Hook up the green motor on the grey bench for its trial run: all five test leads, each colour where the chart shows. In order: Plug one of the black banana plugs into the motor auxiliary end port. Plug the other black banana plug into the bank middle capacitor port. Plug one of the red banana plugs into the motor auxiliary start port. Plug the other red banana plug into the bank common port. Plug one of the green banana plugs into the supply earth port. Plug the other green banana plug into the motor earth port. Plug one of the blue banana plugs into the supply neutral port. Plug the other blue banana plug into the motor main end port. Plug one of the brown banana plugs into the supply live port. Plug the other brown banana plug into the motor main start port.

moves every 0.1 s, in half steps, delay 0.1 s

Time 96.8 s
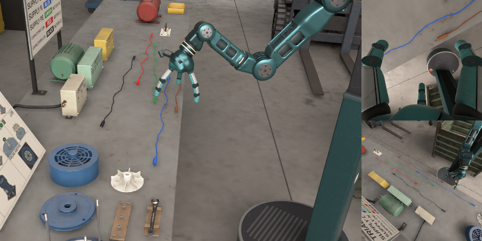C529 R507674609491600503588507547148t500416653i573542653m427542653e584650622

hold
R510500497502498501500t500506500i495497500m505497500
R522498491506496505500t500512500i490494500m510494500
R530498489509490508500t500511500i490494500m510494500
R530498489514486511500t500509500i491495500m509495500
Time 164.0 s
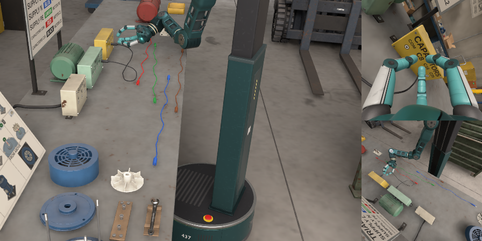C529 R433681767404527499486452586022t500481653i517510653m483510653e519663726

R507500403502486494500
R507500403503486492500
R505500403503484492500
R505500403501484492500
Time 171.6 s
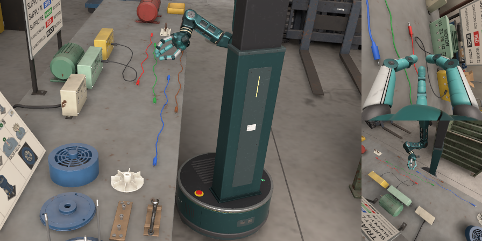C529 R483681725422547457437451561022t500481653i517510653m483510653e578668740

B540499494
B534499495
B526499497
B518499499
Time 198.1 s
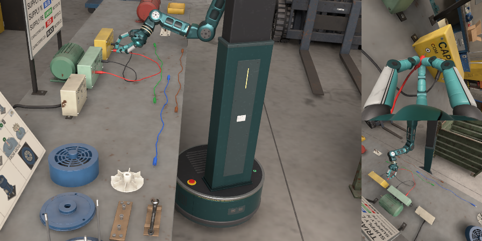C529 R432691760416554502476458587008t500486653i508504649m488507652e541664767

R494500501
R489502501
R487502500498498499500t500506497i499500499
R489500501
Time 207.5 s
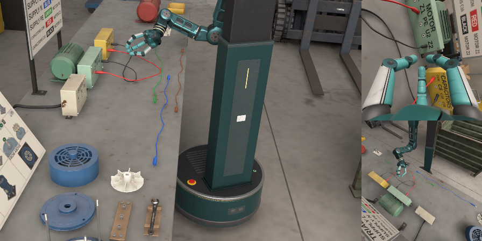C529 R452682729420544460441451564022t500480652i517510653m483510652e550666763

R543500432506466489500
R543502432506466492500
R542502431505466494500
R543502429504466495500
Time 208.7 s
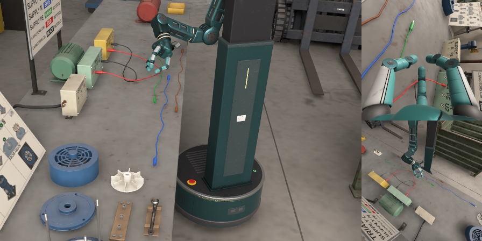C529 R480684683469552420411455505022t500480652i517510653m483510652e541664754

R525526449500474497500
R515530461502480497500
R505532474502486497500
R501526486
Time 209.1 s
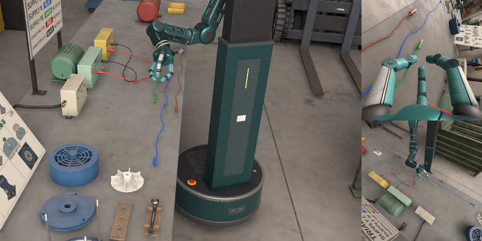C529 R486689671487553416411457487022t500480652i517510653m483510652e536661748

R501512496500498500500
hold
hold
R497502485500496500500t500497500i502501500m497501500
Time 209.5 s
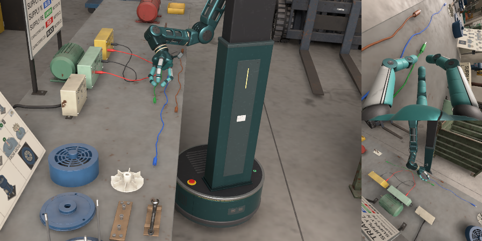C529 R487693670490553416411458484022t500480652i517510653m483510652e534660747

R494506469500490500500
R489508459500486500500i502501500
R489510453500486500500
R491510450500484500500
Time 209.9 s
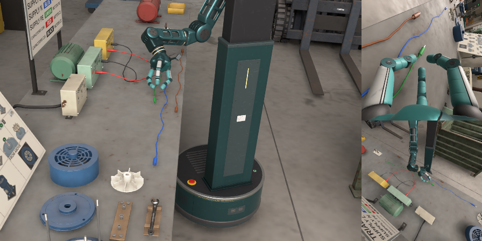C529 R485694664495553415412458478027t500478652i518511653m481511652e529657742

R492512453500484500500
R494518462500490500500
R497522472
R500520484
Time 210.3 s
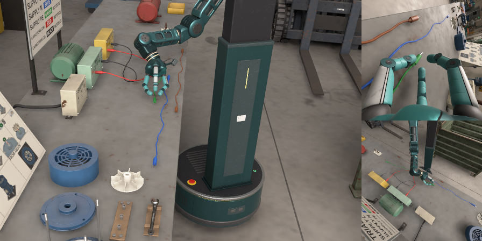C529 R484698653505552415415458469028t500477652i519511653m481511652e519647732

R501516493502500501500
R500512497
R500508500t500502500i497498500m502499500
R500508500t500504500i495497500m504498500
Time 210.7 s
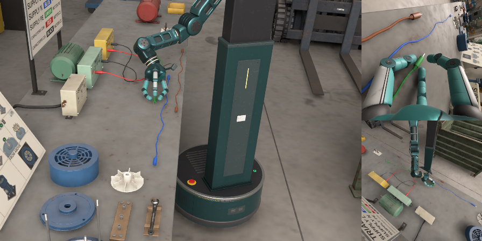C529 R484701651504553415415457469027t500478652i519511653m481511652e518646731

R500508500t500504501
R500508500t500503501i495497500m503498501
Rt500503501m503498501
Rt500503501m503498501
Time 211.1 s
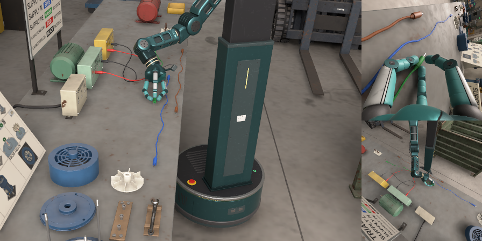C529 R484702651504553415415457469015t500484652i513508653m486508652e518645731

R500506500501500498500t500503499i494497497m504498498
Rt500507496i490494494m509495494
Rt500510494i486492491m513492491
hold
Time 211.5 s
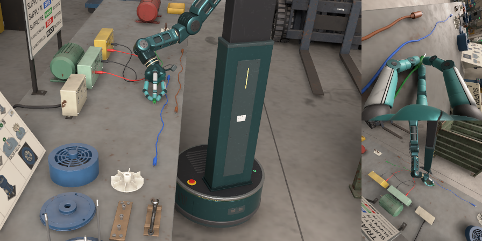C529 R484702651505553415415458469006t500486652i506503649m488507651e518645730

Rt500511495i494497497m513493493
hold
hold
R502490501
R502474501
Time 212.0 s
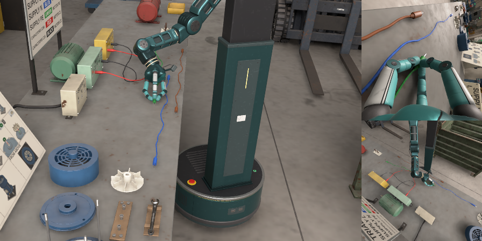C529 R484701651505553415415458469003t500487652i503501648m488507651e518645731

R498460499500508500500t500509495i498498498m510493494
R498454499501516498500t500507497i500499500m508495496
R496452499503522500500t500508496m509494495
R490456497506528499500t500507497m508494496
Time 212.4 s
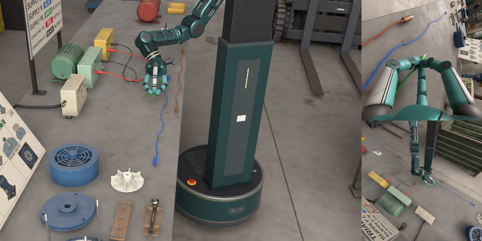C529 R483692651496554416412458478004t500487652i503502648m488507651e523650734

R481462492508532499500m508494495
R470466489510534497500m508494495
R461476487510534497500
R457486487510534497500
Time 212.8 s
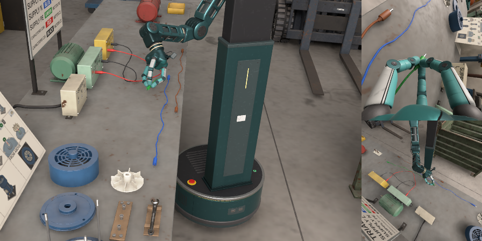C529 R476685649476561424408461497004t500486652i503502648m488507651e525651733

R456494485507534498500t500508496m508494495
R453500486504534498500m508494495
R454504487501534498500i498499499m508493495
R454504487500534500500m508493495
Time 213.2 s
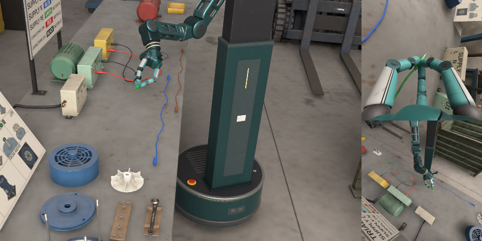C529 R465685646459564435410462520004t500487652i503502648m488507651e524648729

R454504487498534503500t500509495i497498498m510492494
R454506487493536505500t500511495i496497497m511491493
R454508487494536508500i495497497m512491493
R456506485493534509500t500511495m512491493
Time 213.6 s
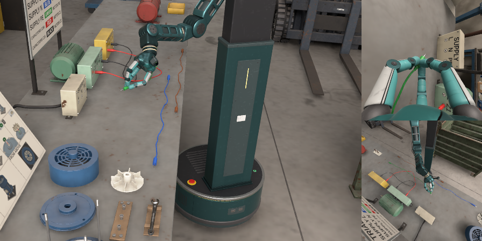C529 R456686644443561445418461541003t500487652i503501648m488507651e523647727

R457504484493534509500m512491493
R459506488494532508500m512491493
R463504489497528508500m512491493
R467504490498524506500m512490492
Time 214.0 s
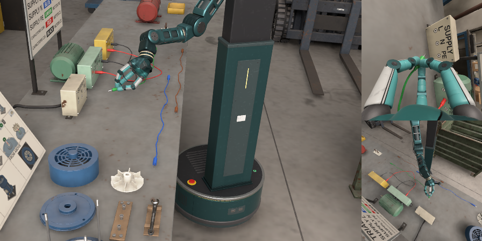C529 R445687641426555460435458564003t500487652i502501648m488507652e523643721

R473502492498518503500m512490492
R481502495499514502500m512490492
R490500497t499509495i498499498m509491494
Rt499507496i500500499m507493495
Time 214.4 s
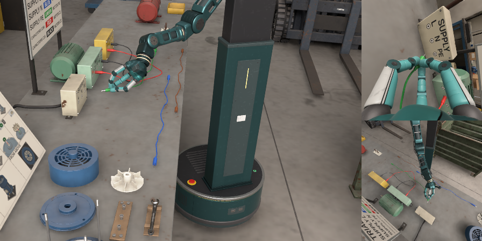C529 R440687640422553468443458570003t500487652i502501648m488507652e521638718

Rm507493495
Rm507492495
Rm508492495
Ri500500501m508492495
Rm508492495 B499500500
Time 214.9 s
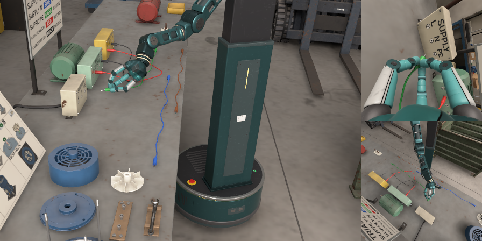C529 R440687640422553468443458570004t500487652i503502647m488507651e521638718

R500500503m507492495 B498500499
R499500504t499508496m507492495 B498500498
R499500504t499508496i499500499m507492495 B497500498
R499500504t499508496m508492495 B496500498
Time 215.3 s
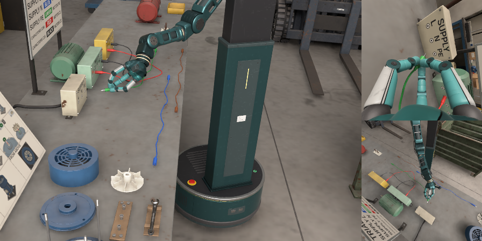C529 R440687640422553468443458571004t500487652i503502648m488507651e521639718

R499500504t499508496m508492495 B496500497
R499500504t499508496m508492495 B495500497
R499500507501498498500t499508496m508492495 B494500497
R501500506t499508496m508492495 B494500497
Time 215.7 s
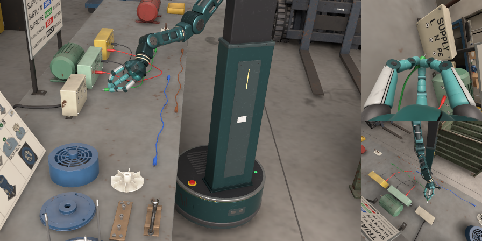C529 R439688640422554468443458571004t500487652i503502648m488507651e521640717

R501500506t499508496m508492495 B494500496
R501500508t499508496m508492495 B493500495
R500500510500498500500t499508496m508492495 B492500495
R500500510t499508496m508492495 B491500495
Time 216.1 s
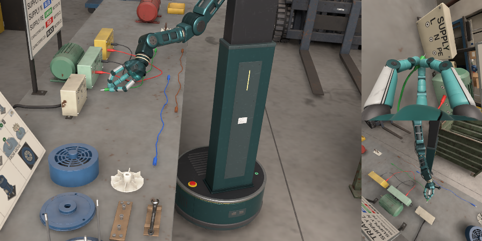C529 R439688641422554469443458571004t500487652i503502648m488507651e522641716

R501498508499498502500t499508496m508492495 B491500495
R501498508t499508496m508492495 B490500495
R500502510500498500500t499508496m508492495 B490500494
R500500510t499508496i500501500m508491495 B489500494
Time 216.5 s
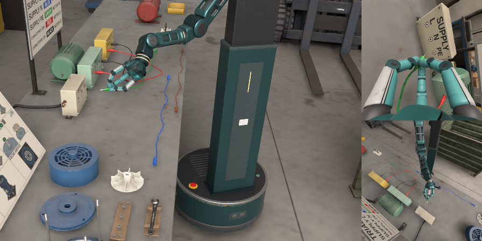C529 R439688641421553469443458571004t500487652i503502648m488507651e524643715

R500500510500498500500t499508496m508491495 B489500493
R500500510t499508496m508491495 B488500493
R502500511500498500500t499506497i502502502m506493496 B488500493
R502500511500496500500t499505498i503502502m504494497 B487500493
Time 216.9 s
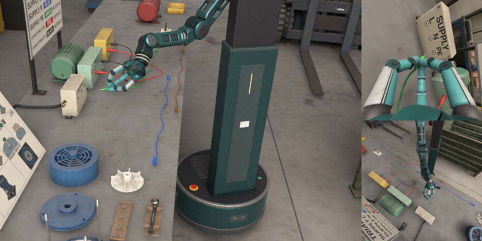C529 R439688641421553469444458571004t500487652i504502648m488507652e526645713

R501498513i501501501m505495497 B487500492
R501500513500498500500m505495497 B486500492
R501500513500498500500m505495497 B486500492
R502500511500496500500m505495497 B486500492
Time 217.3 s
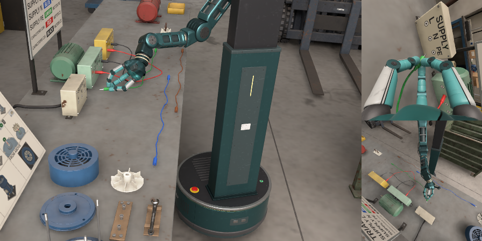C529 R439687642421553469444458571006t500487652i505503649m487507652e527646711

R501500513m505495497 B485500492
R500500514500498500500m505495497 B485500491
R503500514500496500500m505495497 B485500491
R503500514m505495497 B484500491
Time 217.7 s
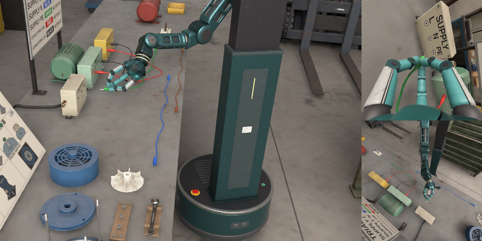C529 R439687642421553469444458572006t500487652i505503649m487507652e529648708

R503500514500498500500m505495497 B484500491
R502498513500496500500m505495497 B484500490
R501500514m505495497 B483500490
R501500514500496500500m505495497 B483500490
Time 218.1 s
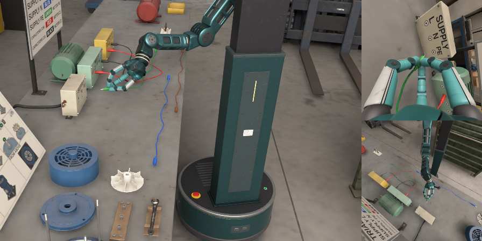C529 R439687642421553469444458572006t500487652i505503649m487507652e532649704

R504500514m505495497 B483500491
R503500515502496501500m505495497 B483500490
R502500513m505495497 B483500490
R501500514500496500500m505495497 B483500490
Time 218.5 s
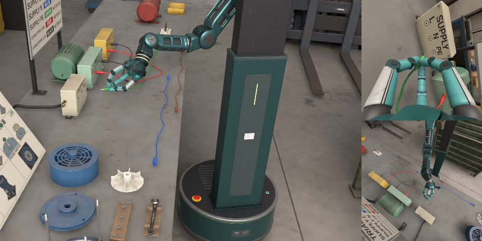C529 R439687642421553470444458571006t500487652i505503649m487507652e534651701

R503500515m505495497 B483500490
R503500515500496500500m505495497 B483500490
R502500514500496500500m505495497 B482500490
R502500514500496500500m505495497 B482500490
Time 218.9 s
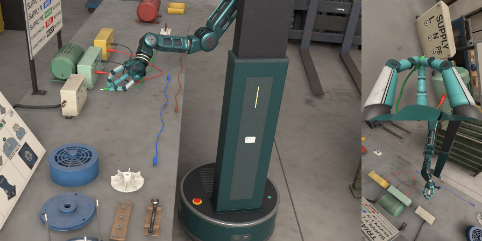C529 R439688642421553470444458572006t500487652i505503649m487507652e536652697

R503500513500496500500m505495497 B483500490
R502498514500496500500m505495497 B483500490
R504498515m505495497 B483500490
R504500515500496500500m505495497 B483500490
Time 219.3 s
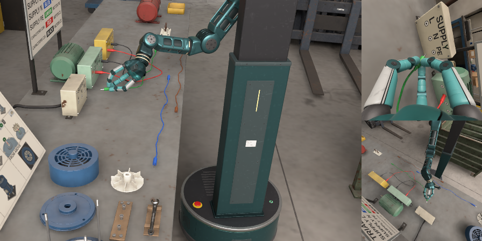C529 R439687642421553470445458572006t500487652i505503649m487507652e538653693

R502502514m505495497 B483500490
R500500513500496500500m505495497 B483500490
R503500512m505495497 B483500490
R503500512500496500500m505495497 B483500490
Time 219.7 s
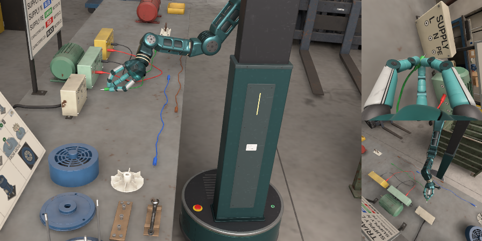C529 R439688641421553470445458572006t500487652i505503649m487507652e539653689

R503500512500496500500m505495497 B484500491
R502498512500496500500m505495497 B484500491
R502500512m505495497 B484500491
R502500512500496500500m505495497 B484500491
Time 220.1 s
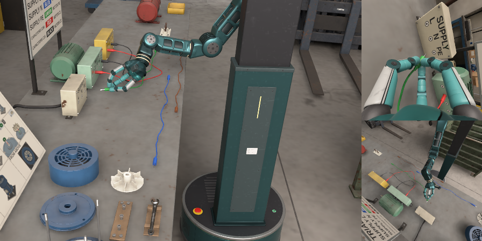C529 R439687641421553470445458572006t500487652i505503649m487507652e540654684

R504500512m505495497 B485500491
R502500511500496500500m505495497 B485500491
R502500511m505495497 B485500492
R502498511500498500500m505495497 B486500492
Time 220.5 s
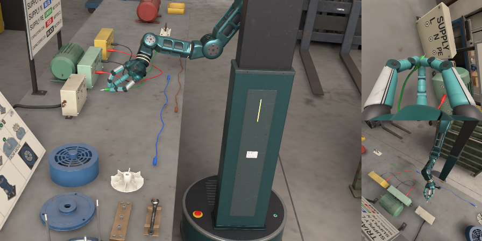C529 R439688641421553470444458572006t500487652i505503649m487507652e540654681

R503500510500496500500m505495497 B487500492
R502500511m505495497 B487500492
R502500511500498500500m505495497 B487500493
R502500507500496500500m505495497 B487500493
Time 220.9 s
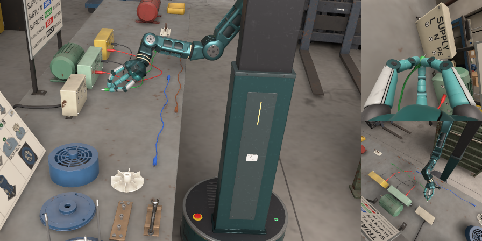C529 R440687641421553470445458572006t500487652i505503649m487507652e541654678

R502500507m505495497 B488500493
R501500509501498498500m505495497 B489500493
R501500509501498498500m505495497 B489500494
R502498507500498500500m505495497 B489500495
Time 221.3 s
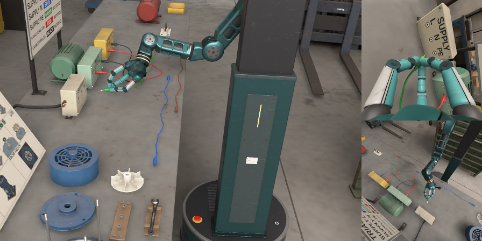C529 R440688640421554470444458572006t500487652i505503649m487507652e541654675

R503498505500498500500m505495497 B490500495
R503500505500498500500m505495497 B491500495
R502500507500498500500m505495497 B491500495
R502500507500498500500m505495497 B492500495
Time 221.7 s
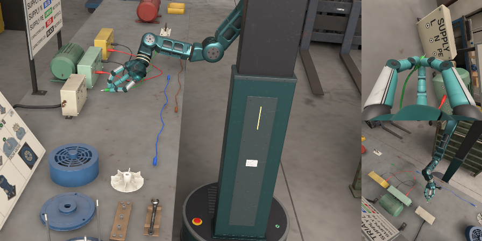C529 R440687640421554470444458572006t500487652i505503649m487507652e541654672

R500500506500498500500m505495497 B493500495
R501500504500498500500m505495497 B493500496
R501500502500498500500m505495497 B493500497
R501500502500498500500m505495497 B494500497
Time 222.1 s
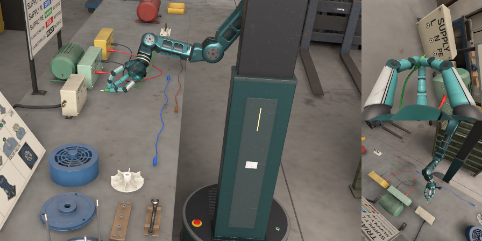C529 R440688639421554470444458571006t500487652i505503649m487507652e541654670

Rm505495497 B495500497
R501498502500498500500m505495497 B496500498
Rm505495497 B496500498
Rm505495497 B497500498
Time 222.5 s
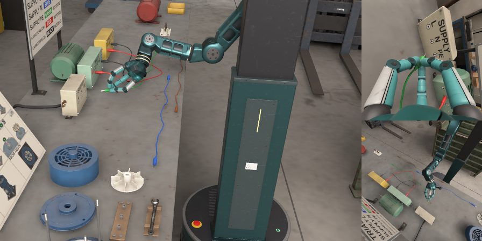C529 R440687639421554469443458571006t500487652i505503649m487507652e541653668

R500500500m505496497 B498500499
Rm505496497 B498500499
R500500500m505496497
R500500500500498500500m505495497
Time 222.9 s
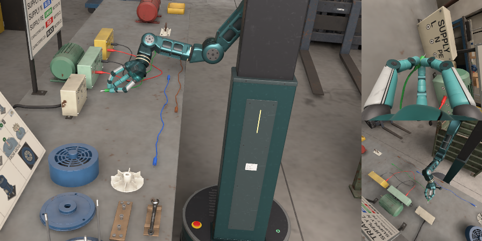C529 R440688639421554470444458571006t500487652i505503649m487507652e541653667

R502500509m505495497
R501500513500498500500 B500500502
R502500509 B500500503
R501500504 B500500504
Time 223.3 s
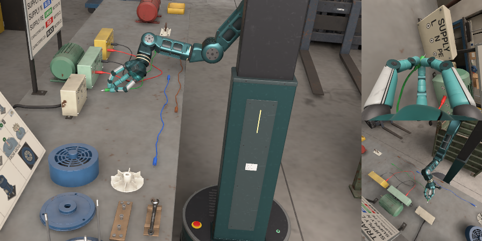C529 R440688640422554468443458570006t500487652i505503649m487507652e541653668

R501500504 B500500505
R500500506500502500500 B500500507
R500498508 B500500508
R499500512500502500500 B500500508
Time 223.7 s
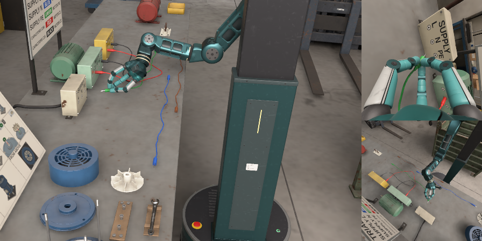C529 R440688638422554467442458570006t500487652i505503649m487507652e541653668

R500500515500504500500 B500500509
R499500516 B500500510
R498500518500504500500 B500500511
R500498521500504500500 B500500512
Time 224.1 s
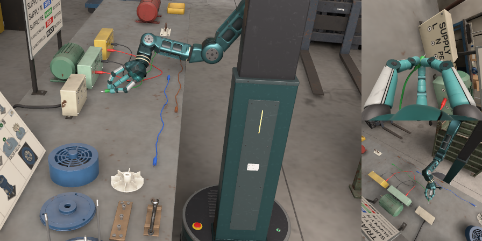C529 R440688638422554467441458569006t500487652i505503649m487507652e540654667

R499500523500504500500 B500500513
R499500523500504500500 B500500513
R500500525500506500500 B500500514
R501500528500506500500 B500500516
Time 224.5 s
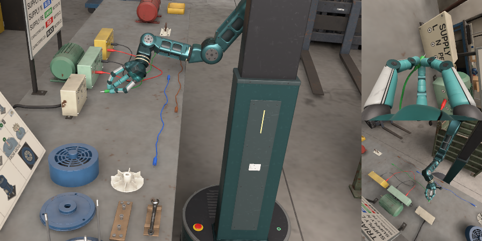C529 R440687637423554467441458569006t500487652i505503649m487507652e540654667

R500500528500506500500 B500500517
R499500530500506500500 B500500517
R499500534500506500500 B500500518
R499500534500508500500 B500500519
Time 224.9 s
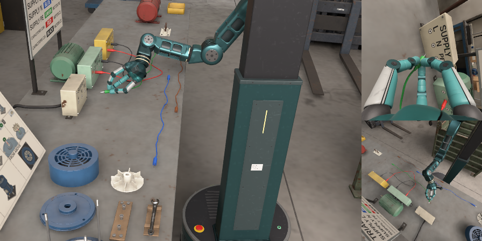C529 R440688636423554466440458569006t500487652i505503649m487507652e540655667

R497500536500508500500 B500500519
R498500539500508500500 B500500520
R499498539500508500500 B500500521
R498500539500508500500 B501500521
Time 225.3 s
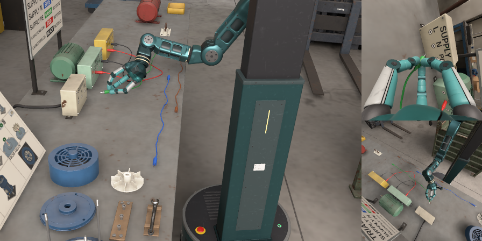C529 R440688636423554466440458569006t500487652i505503649m487507652e540655667

R497500541502508501500 B501500522
R497500544502508501500 B500500523
R499500543500510500500 B500500523
R500500544500510500500 B500500523
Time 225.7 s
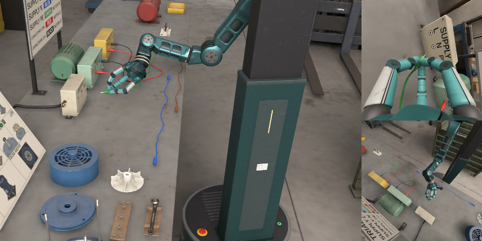C529 R440688635423554466440458568006t500487652i505503649m487507652e540656666

R497498547500510500500 B500500523
R496498547500510500500 B500500524
R497500548500510500500 B500500524
R499502548500510500500 B500500524
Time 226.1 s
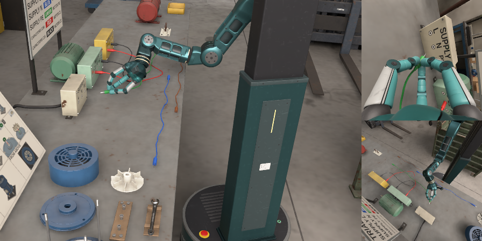C529 R440687635423554466440458568006t500487652i505503649m487507652e540657666

R498500548500510500500 B500500524
R497500548500510500500 B500500525
R498500549500510500500 B500500525
R498500550500510500500 B500500525
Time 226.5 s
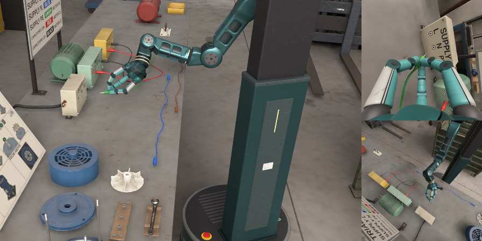C529 R440688635423554465440458568006t500487652i505503649m487507652e540657666

R498500550500510500500 B500500525
R497500550500510500500 B500500525
R497500551500510500500 B500500525
R497500550500510500500 B501500524
